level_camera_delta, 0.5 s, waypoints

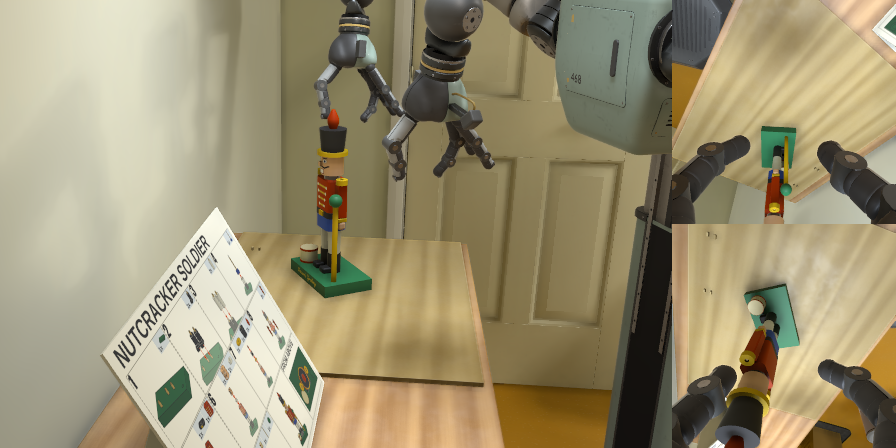R 28 282 1499, -5 98 -21, 95 11 28, 61, tips 0 -45 145, 23 102 129, 0 33 146, -23 99 132. L 128 290 1114, -12 97 22, -90 -1 -43, 50, tips 0 34 144, 23 -103 129, 0 -33 146, -23 -102 129. Base. Camera 590, 1 32 95, 100 -2 0

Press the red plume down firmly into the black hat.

R530540610472542492472t500518498i500496503m500479495r500501499 L500500500500501500501t500500500i500500499m500500500r500500500 B500500500
